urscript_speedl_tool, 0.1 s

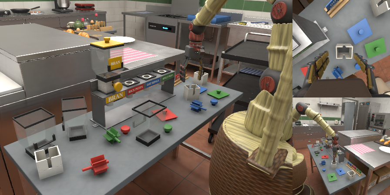R 267 442 1193, 0 100 -1, 96 0 29, 91. Base. Camera 566, 1 43 90, 100 -3 0

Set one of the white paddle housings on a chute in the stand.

speedl(in_tool([0.001, 0.028, 0.037, 0.06, -0.06, 0.13]), a=5)
rq_move(79)
set_base([0.000, 0.000, 0.00])
